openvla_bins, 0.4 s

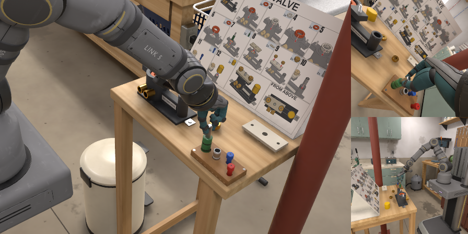R 74 25 896, -8 79 61, 77 -34 54, 0, tips 13 31 104, 13 51 105, 5 36 60. Base. Camera 644, 7 -78 -62

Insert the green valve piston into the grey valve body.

118 87 125 128 128 128 0 128 128 128 128 128 128 128 128 126 128 128 128
